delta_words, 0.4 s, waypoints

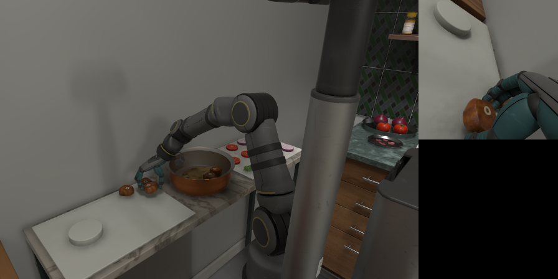R -182 531 830, -1 100 0, -99 -1 -11, 44, tips 13 10 104, 18 67 105, 3 65 105. Base. Camera 586, 1 40 92, 100 -2 0

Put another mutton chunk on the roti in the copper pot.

R right 59 up 63 away 52 cw 10 close 16t501506500i499495500m501496500 B500500500
